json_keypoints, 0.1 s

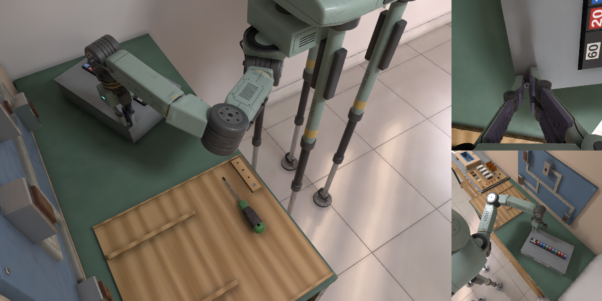R 650 -112 95, 0 0 -100, -98 -20 0, 7. Base. Camera 792 680 923, -32 -51 -80, -84 54 -1
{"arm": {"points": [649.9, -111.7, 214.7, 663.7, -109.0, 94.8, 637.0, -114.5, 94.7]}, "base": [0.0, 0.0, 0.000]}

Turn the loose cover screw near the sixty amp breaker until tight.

{"arm": {"points": [647.6, -110.7, 214.7, 657.4, -113.6, 94.7, 637.8, -107.5, 94.7]}}
